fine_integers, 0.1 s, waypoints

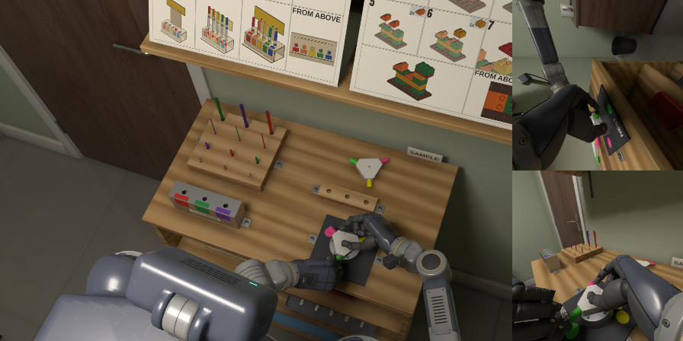R 457 -54 63, -19 76 -62, 83 46 31, 10, tips 18 29 124, 15 65 126, 7 43 74, -10 40 66, -22 39 60. L 375 -36 42, 71 -1 -70, 1 100 0, 18, tips 15 -27 124, 13 -74 127, 6 -44 74, -9 -40 66, -21 -39 59. Base. Camera -105 -265 1445, 41 30 -86, 38 -91 -14
45687,-5352,6291,-10676,-21611,-8856,998,1778,2919,12422,1496,6485,12568,667,4349,7396,-1023,4032,6596,-2175,3875,5950,37539,-3632,4234,142,23461,-10,1762,1495,-2659,12438,1348,-7445,12693,608,-4397,7422,-948,-4002,6613,-2098,-3932,5937,0,0,0

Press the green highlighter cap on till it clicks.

45476,-5267,5047,-10719,-21832,-8747,3278,-293,584,12312,1476,6521,12569,663,4341,7397,-1027,4043,6602,-2117,3963,5957,37202,-4433,4190,-140,23404,79,2320,1507,-2640,12438,948,-8245,12593,568,-4373,7304,-954,-4000,6615,-2092,-3950,5967,37,-2,-2
